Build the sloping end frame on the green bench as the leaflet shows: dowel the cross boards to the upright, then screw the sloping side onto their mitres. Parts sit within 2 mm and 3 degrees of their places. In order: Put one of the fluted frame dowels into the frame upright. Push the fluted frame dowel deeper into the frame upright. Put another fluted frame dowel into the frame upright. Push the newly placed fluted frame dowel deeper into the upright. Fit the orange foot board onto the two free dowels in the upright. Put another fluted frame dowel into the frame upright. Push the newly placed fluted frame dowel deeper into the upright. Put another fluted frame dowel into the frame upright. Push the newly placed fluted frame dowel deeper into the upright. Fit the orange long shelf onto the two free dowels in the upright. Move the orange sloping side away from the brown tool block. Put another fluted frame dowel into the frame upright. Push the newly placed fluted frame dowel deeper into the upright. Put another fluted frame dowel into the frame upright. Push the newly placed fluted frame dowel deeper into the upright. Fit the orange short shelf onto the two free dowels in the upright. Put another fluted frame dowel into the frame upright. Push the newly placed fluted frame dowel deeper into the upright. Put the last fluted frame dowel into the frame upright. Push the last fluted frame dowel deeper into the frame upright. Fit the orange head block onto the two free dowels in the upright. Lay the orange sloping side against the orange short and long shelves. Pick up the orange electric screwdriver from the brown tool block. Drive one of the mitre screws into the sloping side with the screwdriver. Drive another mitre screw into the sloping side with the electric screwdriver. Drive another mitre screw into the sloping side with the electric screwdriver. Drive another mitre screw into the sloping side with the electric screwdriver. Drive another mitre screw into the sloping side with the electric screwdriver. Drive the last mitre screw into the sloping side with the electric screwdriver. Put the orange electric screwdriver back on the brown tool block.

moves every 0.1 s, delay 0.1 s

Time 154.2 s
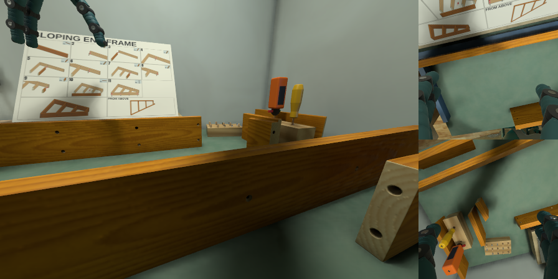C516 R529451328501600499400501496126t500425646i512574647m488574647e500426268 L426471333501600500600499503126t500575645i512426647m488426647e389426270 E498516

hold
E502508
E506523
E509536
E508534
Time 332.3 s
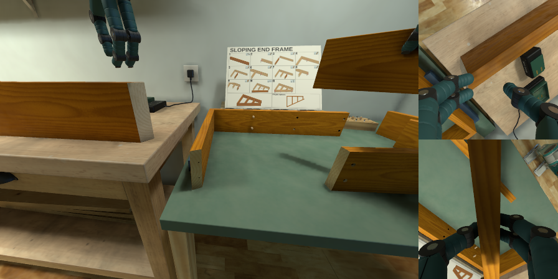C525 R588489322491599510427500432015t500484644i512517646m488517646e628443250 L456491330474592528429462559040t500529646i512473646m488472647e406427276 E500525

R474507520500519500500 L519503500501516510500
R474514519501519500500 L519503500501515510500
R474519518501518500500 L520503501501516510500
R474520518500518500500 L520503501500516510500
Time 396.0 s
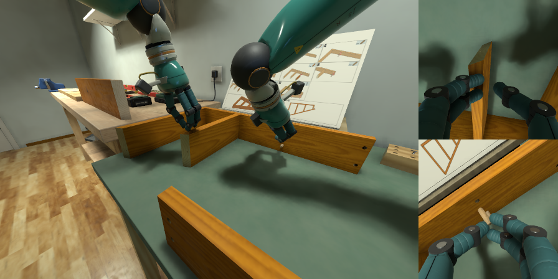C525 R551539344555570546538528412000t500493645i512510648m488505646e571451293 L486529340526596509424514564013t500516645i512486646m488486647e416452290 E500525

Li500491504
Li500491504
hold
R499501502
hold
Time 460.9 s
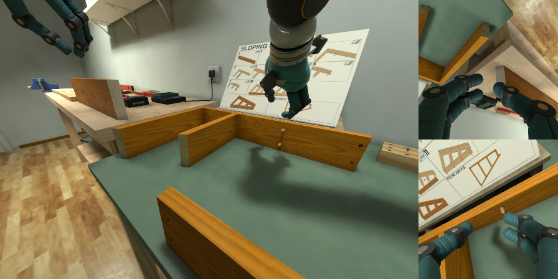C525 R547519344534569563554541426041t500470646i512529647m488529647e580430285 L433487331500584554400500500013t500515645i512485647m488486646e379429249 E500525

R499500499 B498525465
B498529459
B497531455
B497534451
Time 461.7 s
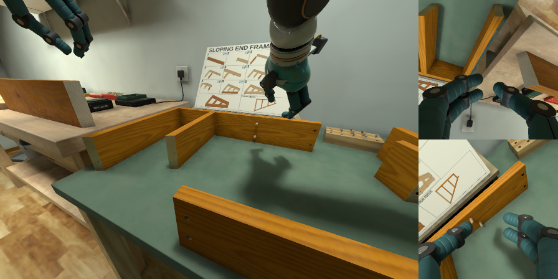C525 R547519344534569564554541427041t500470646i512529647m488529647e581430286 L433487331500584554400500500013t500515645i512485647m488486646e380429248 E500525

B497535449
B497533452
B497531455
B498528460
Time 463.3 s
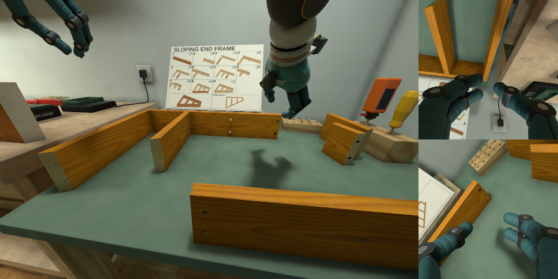C525 R547519344534570563554541426041t500470646i512529647m488529647e581430284 L433487331500584554400500500013t500515645i512485647m488486646e379429250 E500525

R533508520497507514500
R540509524496509517500
R544510526496510519500e536513487
R544510527496510519500e529513489
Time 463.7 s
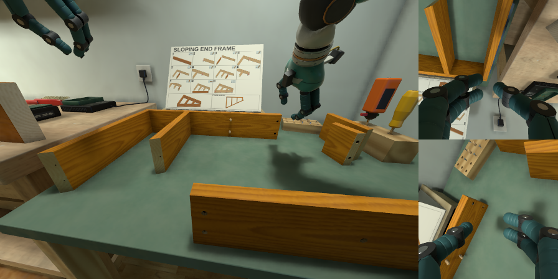C525 R562522353525579556535546418041t500470646i512529647m488529647e593434281 L433487331500584554400500500013t500515645i512485647m488486646e379429250 E500525

R544509526496511519500
R542507524496512518500
R535501518497515516500
R528496511498518514500
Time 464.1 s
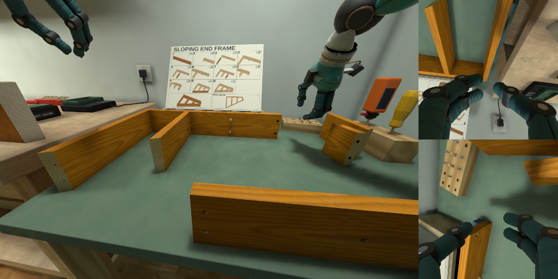C525 R580526363512587547507547412041t500470646i512529647m488529647e604441277 L433487331500584554400500500013t500515645i512485647m488486646e379429250 E500525

R521490503498521512500
R518486498498524510500
R516483497498525509500
R515483497498525509500
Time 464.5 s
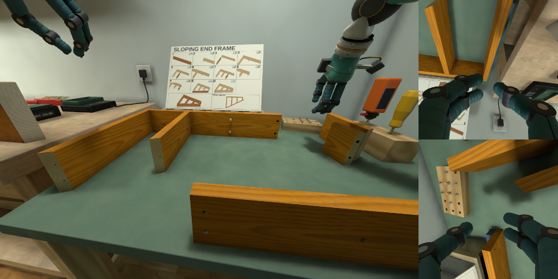C525 R589521364511591541470542415041t500470646i512529647m488529647e608442275 L433487331500584554400500500013t500515645i512485647m488486646e379429250 E500525

R515484497498526509500e499492497
R515484496498526509500e499492497
R515483496497525509500e499494498
R516483497497525510500
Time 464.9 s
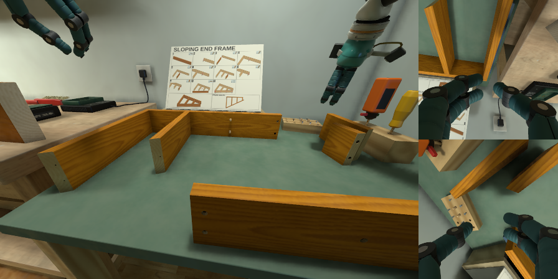C525 R596514363513593534435533432041t500470646i512529647m488529647e608440274 L433487331500584554400500500013t500515645i512485647m488486646e379429250 E500525

R516484497498525510500
R516484497498525509500
R516487496497525509500
R515493496497524509500
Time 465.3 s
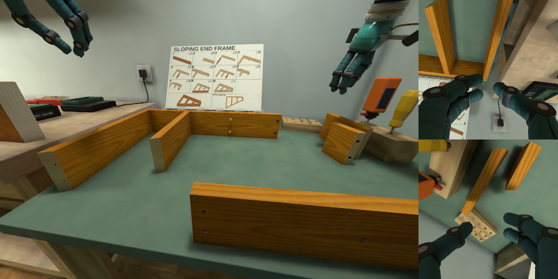C525 R603507361510596526410520461041t500470646i512529647m488529647e608438273 L433487331500584554400500500013t500515645i512485647m488486646e379429250 E500525

R516507497498523508500
R516521497498522508500
R517536497498521508500
R516543497499519507500
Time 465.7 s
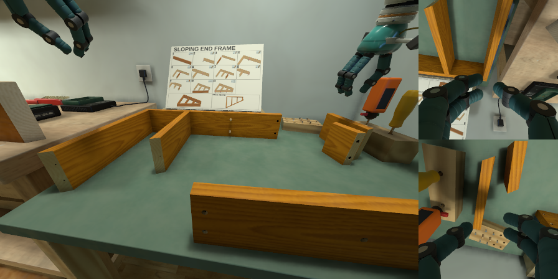C525 R609512360506598520400507494041t500470646i512529647m488529647e609441274 L433487331500584554400500500013t500515645i512485647m488486646e379429250 E500525

R513539497499515505500
R509527498499511504500
R505514499
R502505499
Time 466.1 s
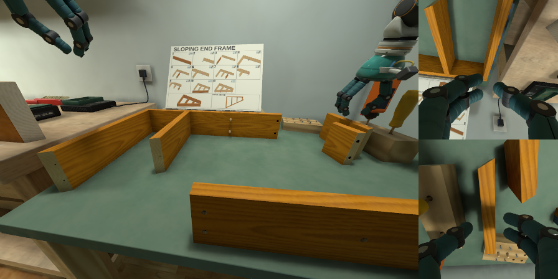C525 R614527358502598517401500514041t500470646i512529647m488529647e610449276 L433487331500584554400500500013t500515645i512485647m488486646e379429250 E500525

hold
hold
R500500500
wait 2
R500499500
hold
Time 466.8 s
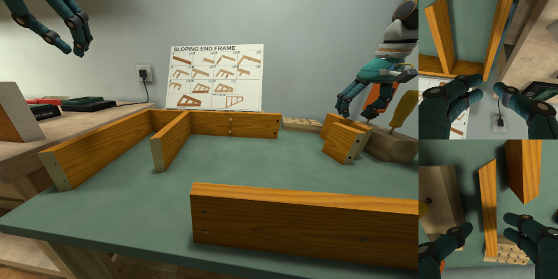C525 R614527358503598518401500514041t500470646i512529647m488529647e610450276 L433487331500584554400500500013t500515645i512485647m488486646e379429250 E500525

hold
hold
R500504503500501500500
R500508505t500504500i500496500m500496500
R499514507t500508498i500494499m500494499
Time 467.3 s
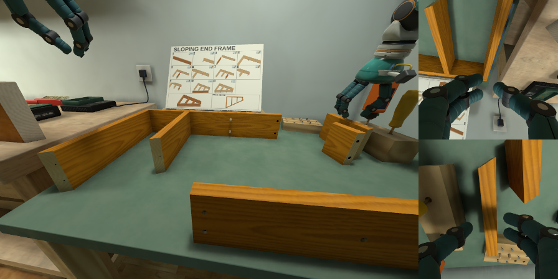C525 R614528359503598518401500515041t500470646i512529647m488529647e610451276 L433487331500584554400500500013t500515645i512485647m488486646e379429250 E500525

R499518507t500503500i500496500m500497500
R500521506t500509498i500493499m500494499
R500520505t500499500i500501500m500500501
R501516503t500499500i500501500
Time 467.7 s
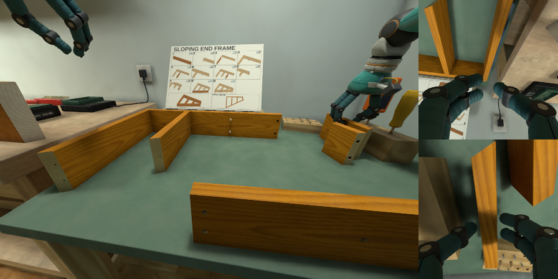C525 R614536362503598517401500515028t500478645i512522646m488523646e607456279 L433487331500584554400500500013t500515645i512485647m488486646e379429250 E500525

R501512502t500496501
Rm500501500
hold
R500500500
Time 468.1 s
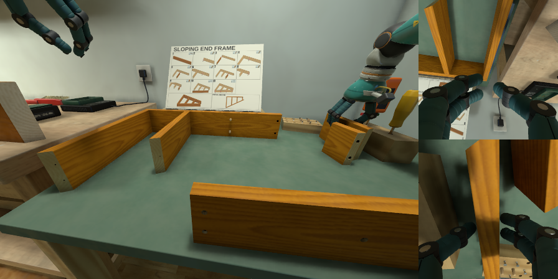C525 R614540362503598518401500515032t500475645i512524646m488524647e605460281 L433487331500584554400500500013t500515645i512485647m488486646e379429250 E500525

Rt500504500i500496500m500495500
Rt500505500i500495500
Rm500495500
Rt500505500i500495500m500494500
Rt500505500i500495500m500494500
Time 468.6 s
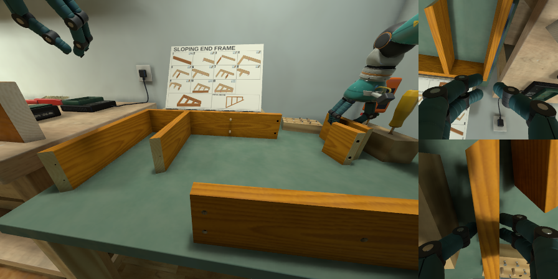C525 R614540362503598518401500515024t500479645i512520646m488520647e605460281 L433487331500584554400500500013t500515645i512485647m488486646e379429250 E500525

Ri500495500m500494500
Rt500501500i500499500m500498499
Rt500514494i500490496m500489495
Rt500527486i500481491m500479490
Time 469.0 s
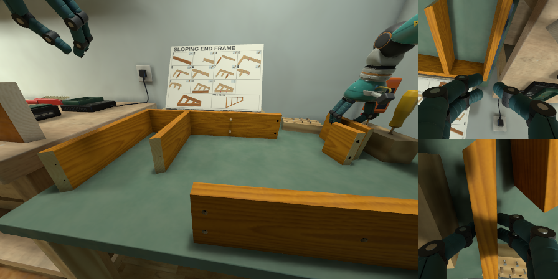C525 R614540362503598518401500515019t500481646i512517647m488517647e605460281 L433487331500584554400500500013t500515645i512485647m488486646e379429250 E500525

Rt500535479i500473487m500472486
hold
R500497500
R500495500t500532481
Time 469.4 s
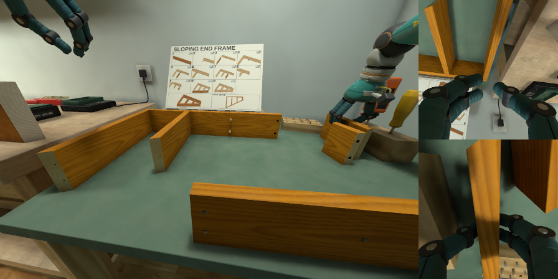C525 R614540362503598518401500515015t500484644i512516646m488516646e605460281 L433487331500584554400500500013t500515645i512485647m488486646e379429250 E500525

R500491500m500472486
R499490500
R500492500
hold
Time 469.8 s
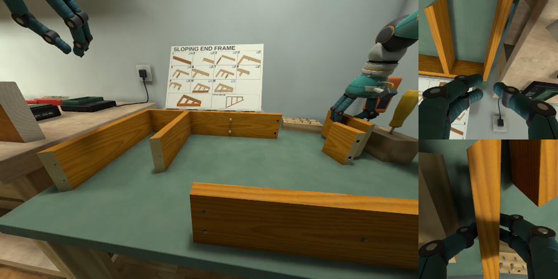C525 R614537362503598518401500515015t500484644i512516646m488516646e606458280 L433487331500584554400500500013t500515645i512485647m488486646e379429250 E500525

hold
hold
L503500500500503502500t500509500i500492499m500491500
L506501501501507505500t500514500i500487499m500486500
L509502501502511508500i500488500
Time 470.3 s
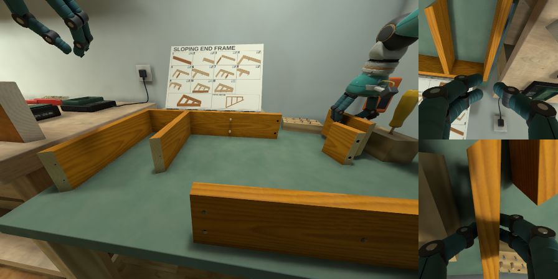C525 R615537362503598518401500515015t500484644i512516646m488516646e606458280 L434487331500584554400499502016t500517645i512484647m488485646e379429250 E500525

L511503502502513511500t500507500
L512502502502514512500
L513502502503515511500
L512502501503515511500
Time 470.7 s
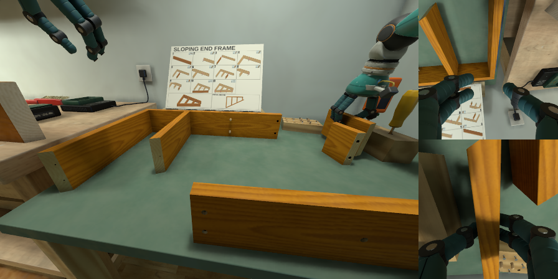C525 R615537362503598518401500515015t500484644i512516646m488516646e606458280 L438488332498582557403484520040t500529645i512472646m488472646e382428253 E500525

L512503501502515511500e508495507
L512503502502515512500e509493507
L512502502503515512500
L512503502503515511500
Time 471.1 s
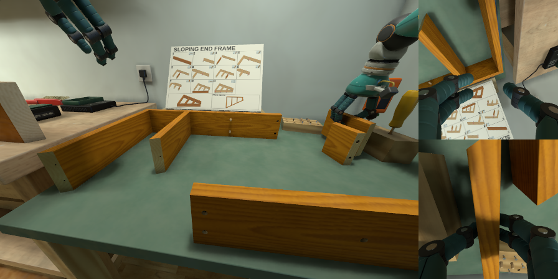C525 R615537362503598518401500515015t500484644i512516646m488516646e606458280 L443489333497580560414467540040t500529645i512472647m488472646e385427256 E500525

L512502502502515511500
L513502502502515511500
L513502501503514511500
L512503501503514511500
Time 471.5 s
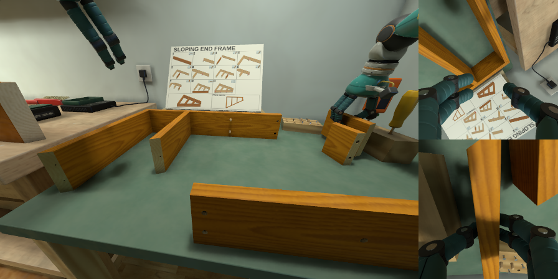C525 R615537362503598518401500515015t500484644i512516646m488516646e606458280 L449490334498577564432452555040t500529645i512472647m488472646e388426260 E500525

L511503502502515512500
L512503502502515512500
R499498499 L512502502502515511500e509495505
R499490494 L512503501502515511500
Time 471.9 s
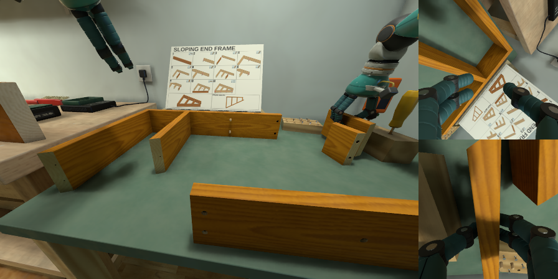C525 R615537362503598518401500515015t500484644i512516646m488516646e606458280 L454491335499574567455440566040t500529645i512472647m488472646e391425263 E500525

R498479487 L512502502503515511500
R497467478e517465478 L512502501503514511500
R496459472 L511502501502514512500
R495456471500499501500 L512502501502515512500
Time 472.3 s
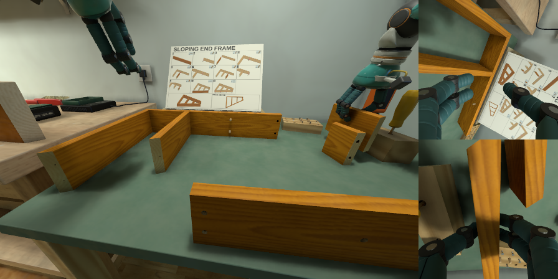C525 R614529357503598518401500515015t500484644i512516646m488516646e610449275 L459492336502572570481432571040t500529645i512472647m488472646e395424265 E500525

R492459474499498501500 L512504502503515511500
R485465484499494500500 L512505501503514511500
R477472494499490500500 L512505501502514512500e512496506
R469480504499485500500 L513507501502514513500e513495507
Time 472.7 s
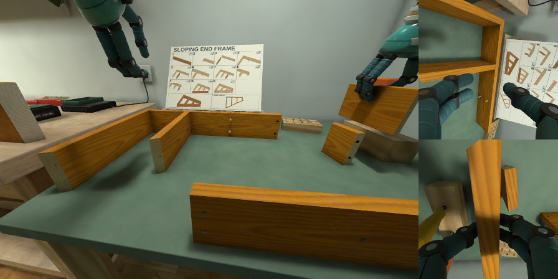C525 R610512347502598518401500511015t500484644i512516646m488516646e617438264 L464494336505570571508428569040t500529645i512472647m488472646e398423268 E500525

R465486511500482500500t500532482i500473486 L513508500503514513500e515497508
R462487515500481500500 L513509499503513513500
R462490514499481500500 L513512498502513513500
R462487514500481500500 L514511499503513513500
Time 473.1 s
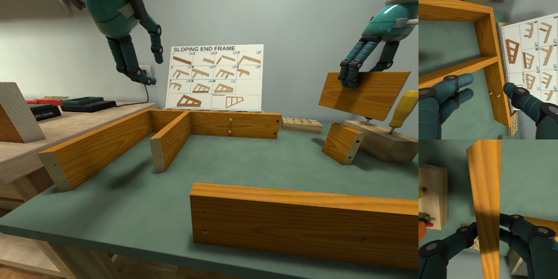C525 R595505350497598517401500486015t500484644i512516646m488516646e612436268 L470497336507568573536430562040t500529645i512472647m488472646e405422271 E500525

R462488513500482500500 L514513498503513513500
R462490513501484500500 L514514497503512514500
R462492511501488500500 L514514497503512514500
R462497506500495500500 L514514498503512514500e521498509
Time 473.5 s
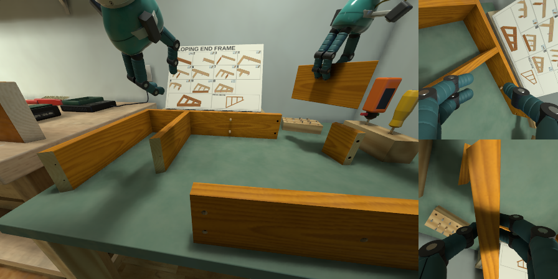C525 R579500356493598516408500460015t500484644i512516646m488516646e603436275 L476503335507567574560438550040t500529645i512472647m488472646e412422276 E500525

R461501501500502500500 L514513498503512514500e523500509
R461506496500510500500 L514513497503512514500e523499508
R461510493500516500500e482491506 L514515496503512514500
R461511492500519500500 L514514497503513514500
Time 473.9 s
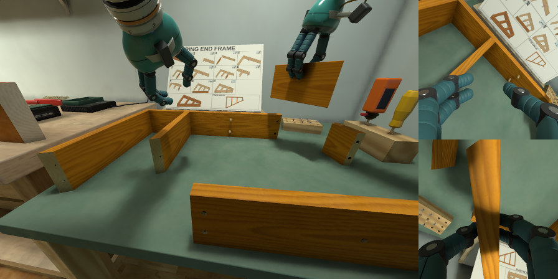C525 R562501357493598516408500462015t500484644i512516646m488516646e596434279 L482509334507565576580451535040t500529645i512472647m488472646e422423280 E500525

R461510492500519501500 L514514497503513514500
R462514492500518501500 L514515497503512514500
R464517493500517500500 L515515498503512513500
R468526494500515500500 L515518497503512514500
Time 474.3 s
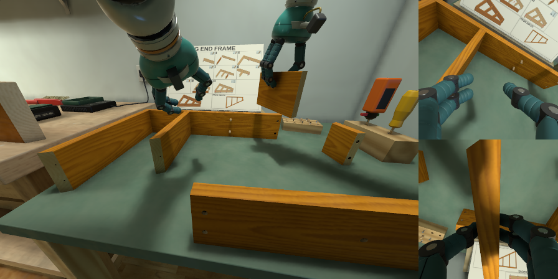C525 R545506354498598518401500488015t500484644i512516646m488516646e587431282 L488515333508563577593468516040t500529645i512472647m488472646e432424283 E500525

R472535494500512500500 L516522497503512514500e530510507
R476543495500510500500 L518526497503513514500e532513507
R479545496500508500500 L518528497503512513500e533515506
R481543501500506501500 L514525497502510511500e526516505
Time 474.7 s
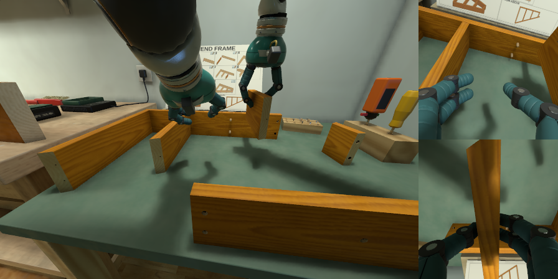C525 R533521351502598518400500507015t500484644i512516646m488516646e577435287 L495524332510561578599488497040t500529645i512472647m488472646e445429286 E500525

R485536506500504501500 L510518498501507508500
R489525509500502500500 L506509499501504504500
R493515508 L502503499
R497505505
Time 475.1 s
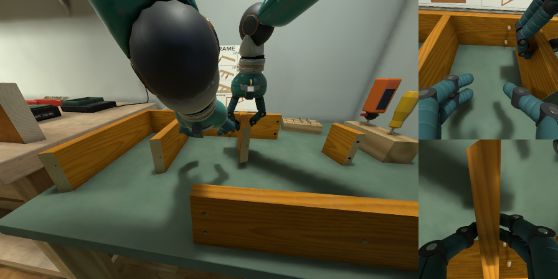C525 R526537353503599517401500514015t500484644i512516646m488516646e568445292 L500533331511561579599500486040t500529645i512472647m488472646e453435288 E500525

hold
hold
R501500500
hold
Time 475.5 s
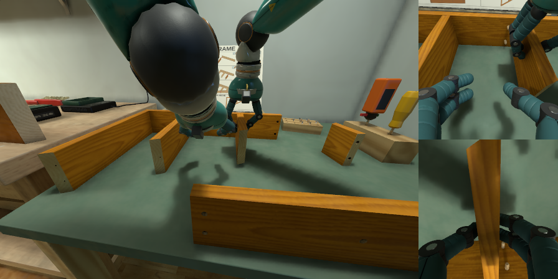C525 R526538354502598517401500514015t500484644i512516646m488516646e567447293 L500533331511560579599500486040t500529645i512472647m488472646e453435288 E500525

hold
R500499500 L500499500
hold
hold
hold
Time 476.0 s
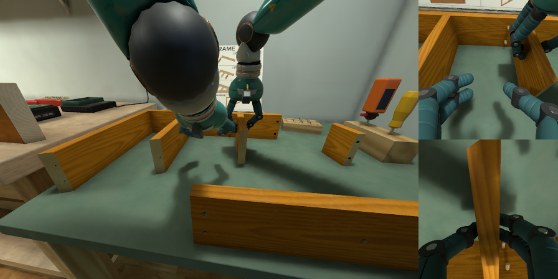C525 R526538355503598517401500514015t500484644i512516646m488516646e567447293 L500532331511560579599500486040t500529645i512472647m488472646e453435288 E500525

R493501503501500501500
R487502506
R484503507501500501500
R485503507501500501500
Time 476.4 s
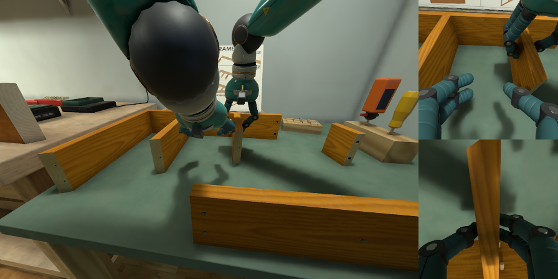C525 R522539356501598518401499514015t500484644i512516646m488516646e565449293 L500532331511560579599500486040t500529645i512472647m488472646e453435288 E500525

R490503506501500501500
R494503503
R497502501
hold
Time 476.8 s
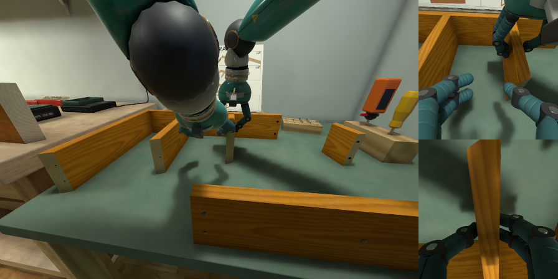C525 R518541358500598519401498514015t500484644i512516646m488516646e561452294 L500532331511560579599500486040t500529645i512472647m488472646e453435288 E500525

hold
R500500500
hold
R500500501
hold
R500501501
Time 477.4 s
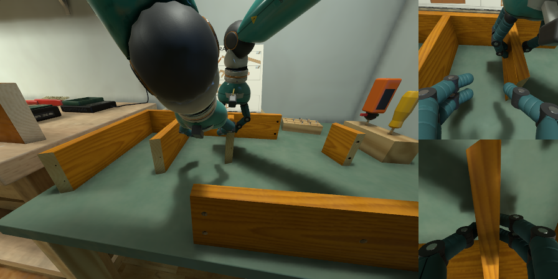C525 R518541359500598519401498514015t500484644i512516646m488516646e560452294 L500532331511560579599500486040t500529645i512472647m488472646e453435288 E500525

hold
R501501502
R501501504
R501501506
R501501506
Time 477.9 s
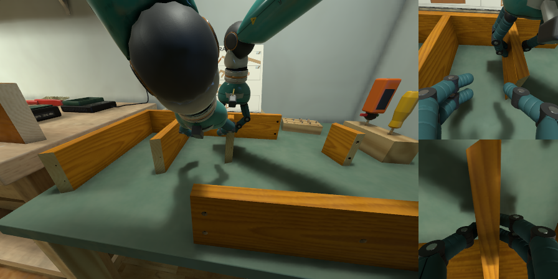C525 R518541360500598519401498514015t500484644i512516646m488516646e560453294 L500533331511560579599500486040t500529645i512472647m488472646e453435288 E500525

R501501507
R502501509501500501500
hold
hold
